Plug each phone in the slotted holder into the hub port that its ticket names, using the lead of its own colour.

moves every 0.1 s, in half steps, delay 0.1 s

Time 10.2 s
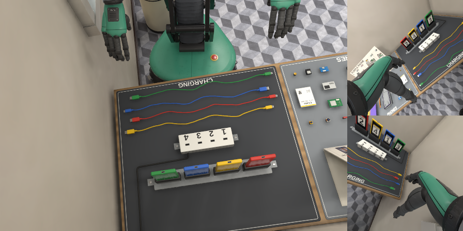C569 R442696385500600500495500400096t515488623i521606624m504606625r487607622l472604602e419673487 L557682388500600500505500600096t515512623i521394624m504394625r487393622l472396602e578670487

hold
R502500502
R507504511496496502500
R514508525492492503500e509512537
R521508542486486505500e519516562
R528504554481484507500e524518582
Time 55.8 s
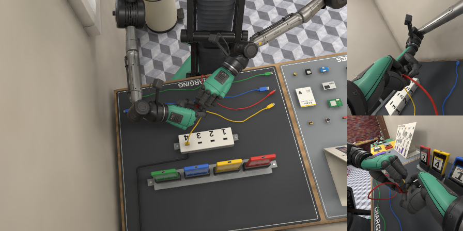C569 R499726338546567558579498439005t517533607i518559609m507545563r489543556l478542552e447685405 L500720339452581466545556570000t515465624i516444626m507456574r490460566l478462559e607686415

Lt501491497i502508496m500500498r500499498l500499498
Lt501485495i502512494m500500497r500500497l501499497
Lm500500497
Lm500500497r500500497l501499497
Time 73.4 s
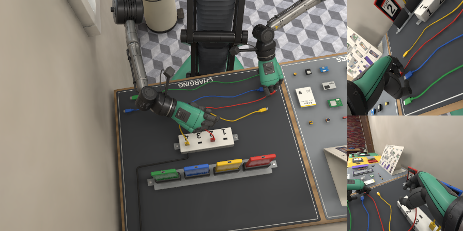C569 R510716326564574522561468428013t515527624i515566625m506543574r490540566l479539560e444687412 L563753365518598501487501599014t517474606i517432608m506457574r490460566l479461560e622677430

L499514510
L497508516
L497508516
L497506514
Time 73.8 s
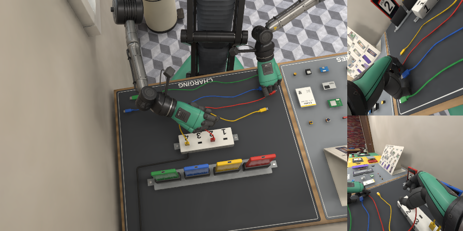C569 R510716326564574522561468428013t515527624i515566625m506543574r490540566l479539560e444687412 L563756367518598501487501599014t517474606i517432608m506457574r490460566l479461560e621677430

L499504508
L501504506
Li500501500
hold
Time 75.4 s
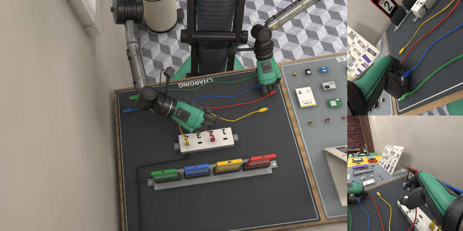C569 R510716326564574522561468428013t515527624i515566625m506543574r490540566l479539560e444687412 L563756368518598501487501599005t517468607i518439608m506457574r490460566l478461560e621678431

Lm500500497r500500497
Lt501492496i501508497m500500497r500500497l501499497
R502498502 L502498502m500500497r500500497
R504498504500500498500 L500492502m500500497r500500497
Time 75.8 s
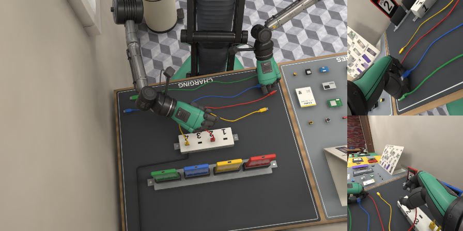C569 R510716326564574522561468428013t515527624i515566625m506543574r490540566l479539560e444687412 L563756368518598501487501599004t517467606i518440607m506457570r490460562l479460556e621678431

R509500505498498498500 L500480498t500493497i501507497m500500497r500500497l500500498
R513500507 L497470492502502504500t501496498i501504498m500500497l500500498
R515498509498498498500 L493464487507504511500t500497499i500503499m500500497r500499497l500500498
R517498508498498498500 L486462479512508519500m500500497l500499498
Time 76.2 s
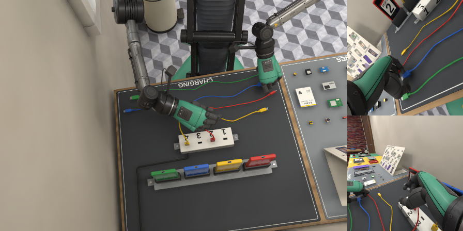C569 R512716327565573522562467429013t515527624i515566625m506543574r490540566l479539560e445687412 L562752368516599502488500599004t517467606i518440607m506457567r490460559l479460553e623677431

R519498508496498498500 L481462472516512525500m500499498
R519500510496498498500 L477466466519514528500i501504499r499498499
R519500510496498496500 L474468462519514532500t501496498m500499499
R519498510 L472468462519514532500t501495498i501505498m500499499
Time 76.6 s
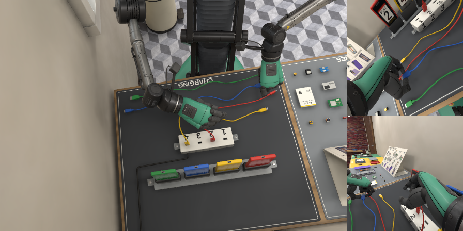C569 R516716329565573521562464430013t515527624i515566625m506543574r490540566l479539560e446688414 L557745362499599513497487599004t517467606i518440607m506456564r490458557l478459552e627672426

R519498510498498498500 L475468464519514532500t501494497i501506497r500499499
R517498510498498498500 L475470464521514532500t501493497i501507497l500499499
R517500510496498498500 L477474464521514532500t501492496i501507496
R517498510496498498500 L475476464519514534500t501491496i501508496e502488460
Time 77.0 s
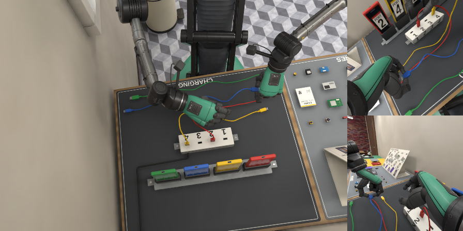C569 R519715330566572520562462432013t515527624i515566625m506543574r490540566l479539560e447689415 L551738355480594528512474596005t517467606i518440607m506455563r490457556l478458551e630668418

R519498510498498496500 L475480464519512534500
R519498510498498496500 L477482464521512532500t501490496i502509496
R519500510496498498500 L475482466521514532500t501492496i502508496
R515500511496498498500 L475482466519514532500t501495498i501505498m500500499
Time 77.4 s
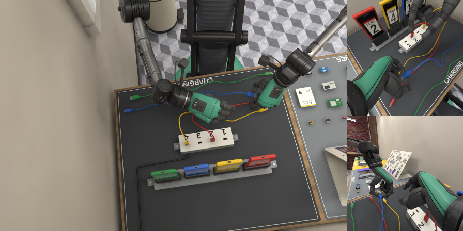C569 R523715332567572519563459434013t515527624i515566625m506543574r490540566l479539560e449690416 L546734348463582544527465589004t517467607i518440608m506455563r490457556l478458551e628668411

R513500509498498498500e496498502 L473484466519514532500i500504498
R511498507e494496499 L475484468519512532500t501496498m500500501
R506498503 L477486470517512529500m500500501l500501501
L482490476514510523500r500500501
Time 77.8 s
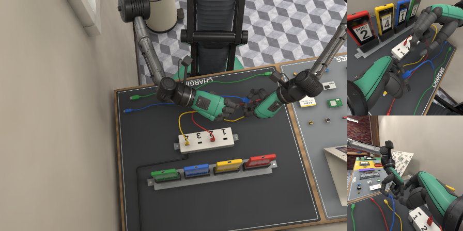C569 R526715334567572519563458435013t515527624i515566625m506543574r490540566l479539560e449690417 L540730343452567556542461582005t517467607i518440608m506455563r490457556l478458551e622672404

L486492483509506515500t500495498i501505498
L491494493505502510500i501504498l501500500
hold
hold
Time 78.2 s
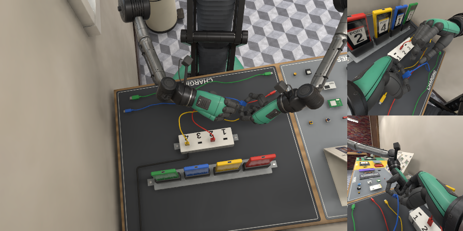C569 R526715334567572519563458435013t515527624i515566625m506543574r490540566l479539560e449690417 L537728339447556564551461577005t517467606i518440608m506455563r490457557l478459552e616675399

hold
hold
R504504502500500498500
R509510505500500496500
R515520511499502492500e503504508
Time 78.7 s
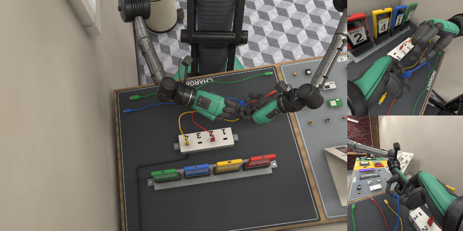C569 R526715334568571519563457435013t515527624i515566625m506543574r490540566l479539560e449690417 L537728339447556564551461577005t517467606i518440608m506455563r490457557l478459551e616675399

R519528514501502490500e497504510
R521530514501502492500e503504508
R521526512501502492500e505502506
R519518508e500498502
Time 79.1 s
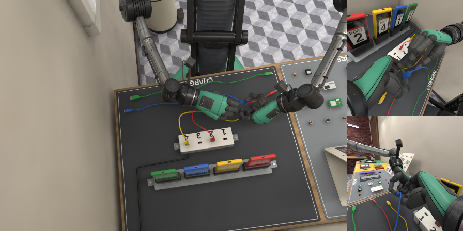C569 R530720337572567518560454434013t515527624i515566625m506543574r490540566l479539560e450691419 L537728340447556564551461577005t517467606i518440608m506455563r490457557l478459551e616675399

R513516507e498498498
R510508503e500500498
R506506501e502500500
hold
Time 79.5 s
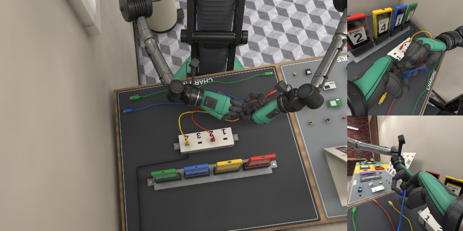C569 R533724338573566518558453434013t515527624i515566625m506543574r490540566l479539560e450691419 L537728339447556564551461577005t517467606i518440608m506455563r490457557l478459551e616675399

hold
hold
Rt500505500i500495500
hold
Ri500495500
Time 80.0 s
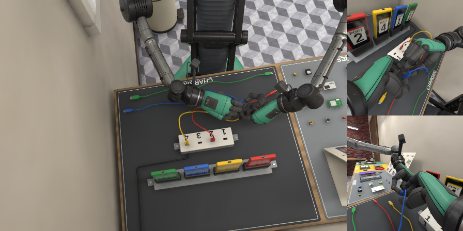C569 R534724338573566518558453434010t515529624i515564626m506543574r490540566l479539560e450691418 L537728339447556564551461577005t517467606i518440608m506455563r490457557l478459551e616675399

Rt500504500i501495500
Ri501495500
Rt500504500i501495500
Rt500504500i501495500
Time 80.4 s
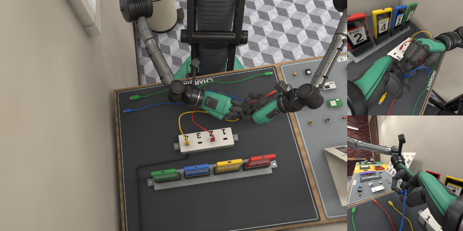C569 R534724338573566518558453434002t515534624i516558626m506543574r490540566l479539560e450691418 L537728339447556564551461577005t517467606i518440608m506455563r490457557l478459551e616675399

Rt500504500i500499500
Rt500501500i500498499
Rt500506498i501491497m500500499r500500499l500500499
Rt501511496i502486495m500500497r500500497l500500497
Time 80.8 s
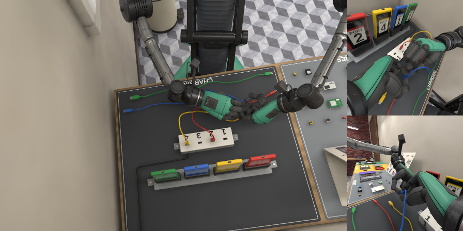C569 R534724338573566518558453434000t515536625i516557626m506543574r490540566l479539560e450691418 L537728339447556564551461577005t517467606i518440608m506455563r490457557l478459551e616675399

Rt501515495i502483494l501500497
Rm500500497r500500497
Ri503485494m500500497r500500497l501501498 Lt502496499
Ri503485494m500500497l501501498
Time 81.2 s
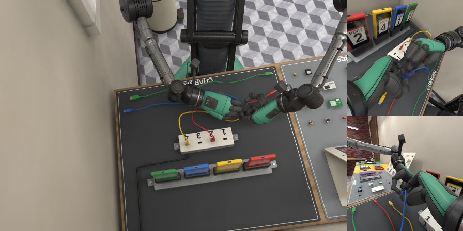C569 R534724338573566518558453434000t515537624i516555626m506543571r490540563l479539557e450691418 L537728340447556564551461577005t517467606i518440608m506455563r490457557l478459551e616675399

Rm500500497r500500497l500500498
Ri502485494m500500497r500501497l500500498
Rt502513496i502486495m500500497l500500498 Lt500498499i500502499
Rt501512496i502487495m500500497r500501497l500501498 Lt499500500i500500501
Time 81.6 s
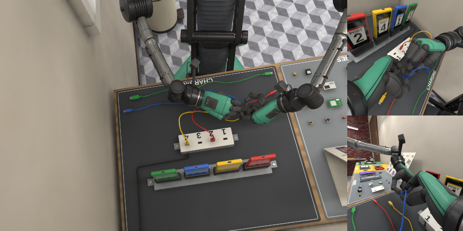C569 R534724338573566518558453434000t515537624i516555626m506544567r490540559l479540554e450691418 L537728340447556564551461577005t518468607i518440608m506455563r490457557l478459551e616675399

Rm500500497l500501498 Lt500501500i500499500
Rt501511496i501487495r500501498 Lt500502500i500498500
Ri501488496m500501498l500501499 Lt501502499i500497499
Rr500502499l500501499 Lt500503500i500497500
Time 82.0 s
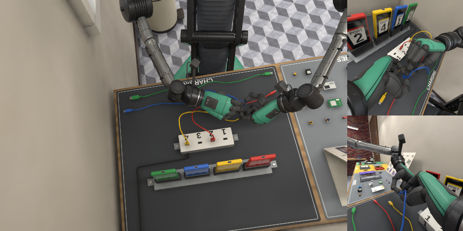C569 R534724338573566518558453434000t515536624i516554626m506544564r490541557l478541552e450691418 L537728339447556564551461577008t517469607i518438608m506455563r490457557l478459551e616675399

Rm500501499 Lt500505500i499494500m500501504r500501502l500501501
Lm500501507r500500504l500502505
Lt500503499i499496500m500502507r500501504
Lm500500506l500501503
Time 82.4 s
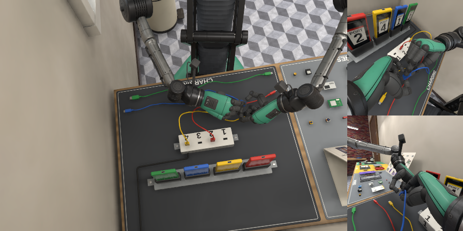C569 R534724338573566518558453434000t514536624i516555626m506545563r490543556l478542551e450691418 L537728339447556564551461577014t517474607i518433608m506456567r490458559l478460553e616675399

L502498498m500500504r500500502l500500502
L505494493r500500502
L511490489l501500502
Rt502511497i502489496 L517484484500502500500m500500501r500500502
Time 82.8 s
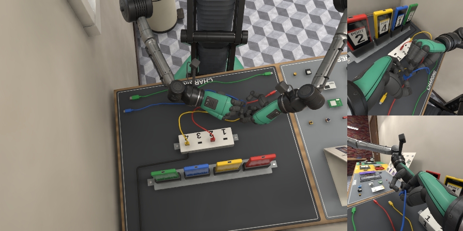C569 R534724338573566518558453434000t514536624i516555626m506545563r490543556l478542551e450691418 L538728339447556564551461577016t517475606i517432608m506457573r490458562l478461557e616675399

R500500498500502502500 L521482488504502502500r500500502l501500502
R500500496500506504500 L526484498509504505500
R495502492503510508500 L532492519513506509500r500501501
R493506489505516514500 L534500543519508514500r500501501
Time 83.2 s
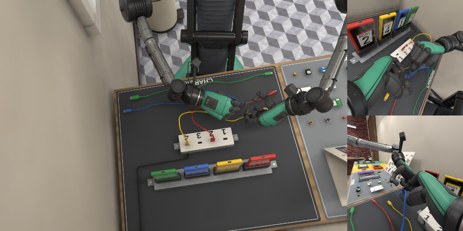C569 R534724337573567517558454433000t515536624i516554626m506545563r490543556l478542551e450691419 L542725337447554566553460575016t517475606i517432608m506457574r490458564l479461559e616673398

R490506483508522519500 L534510563524510516500
R490508479508526523500 L531516573528512520500r500501501
R490508477508528523500 L529516574528512520500
R488508475508528525500 L526514566524512516500
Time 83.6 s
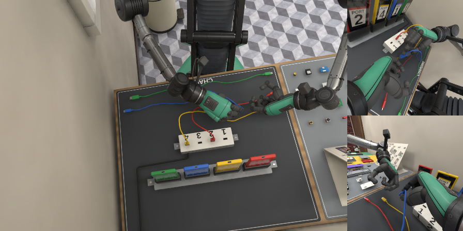C569 R531726333565576510552466421000t515536624i516554626m506545563r490543556l478542551e446690419 L549726351447534578563455563016t517475606i517432608m506457574r490459566l479461559e619674402

R487508473510528525500 L521510550517510512500
R487508473508530525500 L513508535513506509500
R489508473508530525500 L508504519509504505500
R487508473508530525500e534506497
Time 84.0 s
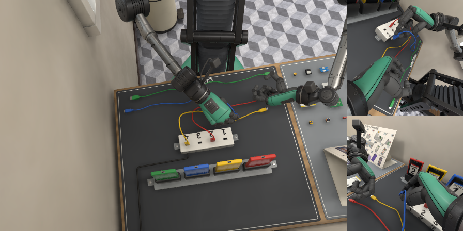C569 R528728328552585503540479410000t515536624i516554626m506545563r490543556l478542551e447690419 L553728360450520584570453554016t517475606i517432608m506457574r490460566l479461559e619675406

R487508471508530525500e527500485 L500500502
R487510471508530525500e520496476
R485512469508530525500e517492468 L500500500
R485514465508528523500e517488462
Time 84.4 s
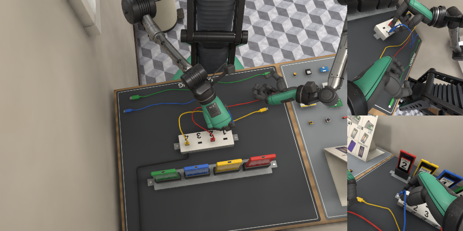C569 R525730322537593500523491403000t515536624i516554626m506545563r490543556l478542551e453691416 L553728361450520585571453553016t517475606i517432608m506457574r490460566l479461559e619675406

R483516465508524521500e514484459
R485516467506520518500e515486463
R487514473503516514500e516490472
R490510481503512510500
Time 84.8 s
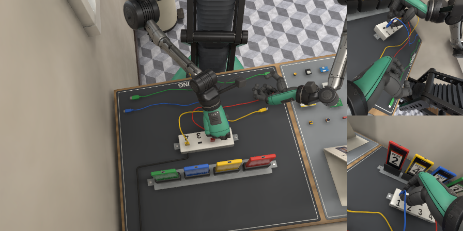C569 R522734315524597500508499400000t515536624i516554626m506545563r490543556l478542551e456688409 L554728361450520585571453553016t517475606i517432608m506457574r490460566l479461559e619675406

R495506488503506506500
R498502496
hold
hold
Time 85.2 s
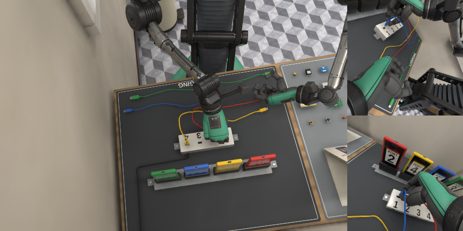C569 R521735313521598501504500400000t515536624i516554626m506545563r490543556l478542551e458687406 L554728361450520585571453553016t517475606i517432608m506457574r490460566l479461559e619675406

hold
R500502502500500498500
R500506502500498496500
R500508502499496494500
R500510504497496494500
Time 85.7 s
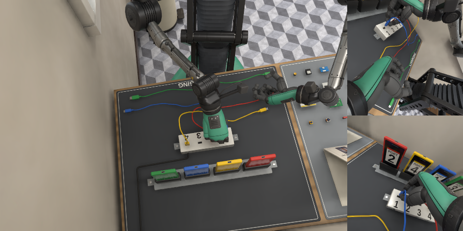C569 R521736313523597501505500400000t515536624i516554626m506545563r490543556l478542551e457687406 L554728361450520585571453553016t517475606i517432608m506457574r490460566l479461559e619675406

R502508504
R502506502500498498500
R502502500500496498500
R500502500
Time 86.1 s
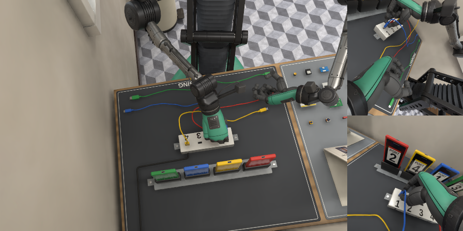C569 R521737314525597501507499400000t515536624i516554626m506545563r490543556l478542551e457688407 L553728361450520585571453553016t517475606i517432608m506457574r490460566l479461559e619675406

R500504502500502500500
R498504502500508500500
R498504500
R498504500
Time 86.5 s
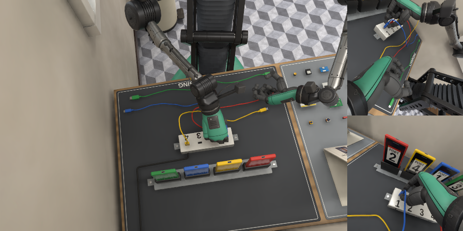C569 R521738314525597500504499400000t515536624i516554626m506545563r490543556l478542551e457688408 L553728361450520585571453553016t517475606i517432608m506457574r490460566l479461559e619675406

R500506498502496500500
R500506498502492500500
R498506500
R498508502500500500500
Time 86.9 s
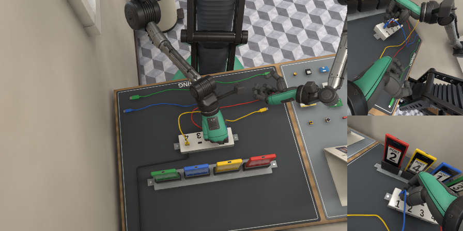C569 R521739314526597501507499400000t515536624i516554626m506545563r490543556l478542551e457687407 L554728361450520585571453553016t517475606i517432608m506457574r490460566l479461559e619675406

hold
R500506502500502502500
hold
hold
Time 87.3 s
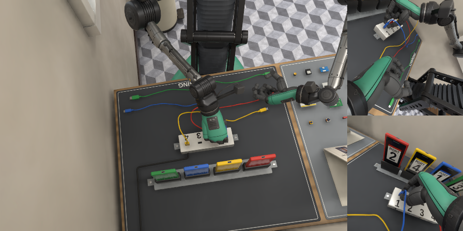C569 R521739314525597501506499400000t515536624i516554626m506545563r490543556l478542551e457688407 L554727361450520585571453553016t517475606i517432608m506457574r490460566l479461559e619675406

hold
R500510502t502518494i503482493m500500501r500500501l501499501
R500514502500498502500t503527489i505473487
R498518504500502502500t503528487i505472485
R497520506500506504500t504528487i506471485r499500499l500501500
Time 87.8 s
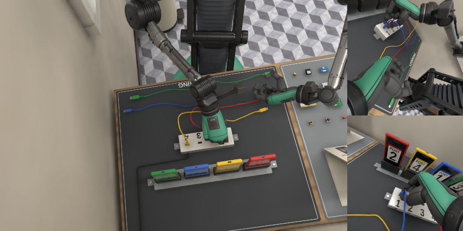C569 R521739314525597500506499400000t515537624i516554626m506545563r490543556l478541551e457688407 L553727361450520585571453553016t517475606i517432608m506457574r490460566l479461559e619675406

R496522504500506504500m500500499l500501499
R498522504
R496522502502496502500
R496520502504492502500
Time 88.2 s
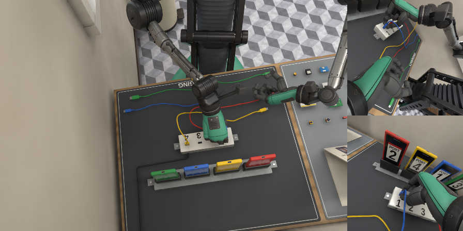C569 R521740314524597499504498400000t515537624i516554626m506545563r489543556l478542551e458688408 L554727361450520584571453553016t517475606i517432608m506457574r490460566l479461559e619675406

hold
R496520504502502502500
hold
hold
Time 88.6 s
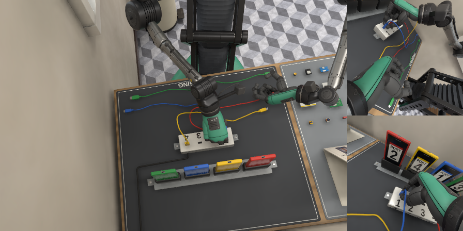C569 R521741314524597500506498400000t515537624i516554626m506545563r489542556l478542551e457688408 L553727361450520584571453553016t517475606i517432608m506457574r490460566l479461559e619675406

hold
R498518504
R498514502
R500508502
R500502500
